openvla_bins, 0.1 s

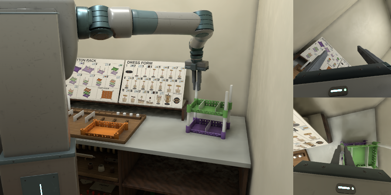R 296 -56 1593, 8 92 39, 80 17 -57, 15. L -584 -145 1471, 37 -59 71, 38 -61 -70, 128. Base. Camera 624, 0 -96 -28

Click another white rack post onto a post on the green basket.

128 128 128 128 128 128 0 128 128 128 128 128 128 255 128 128 128
